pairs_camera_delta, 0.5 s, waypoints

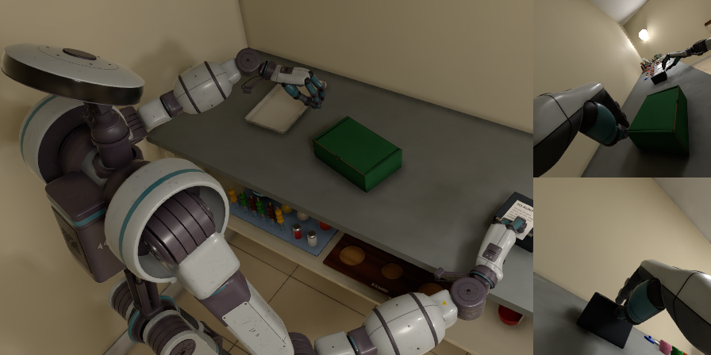R 637 140 1532, 67 -17 72, 20 -89 -40, 4, tips 21 45 154, 30 69 156, 6 69 155. L 158 -241 1902, 61 64 47, -74 26 61, 0, tips 21 -49 153, 30 -64 155, 6 -63 154. Base. Camera 2215, -15 -69 -71

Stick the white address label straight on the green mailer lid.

R: position x=+1 y=+0 z=+1 rotation rx=-0.1 ry=-0.1 rz=+0.1 grip=-4 thumb thumb_x=+1 thumb_y=+9 thumb_z=-3 index index_x=-1 index_y=-11 index_z=-3 middle middle_x=+0 middle_y=-5 middle_z=-2 | L: position x=+0 y=+0 z=+0 thumb thumb_x=+0 thumb_y=-3 thumb_z=-1 index index_x=+0 index_y=+3 index_z=-1 middle middle_x=+0 middle_y=+1 middle_z=-1 | base forward=+0 left=+0 turn_left=+0.0
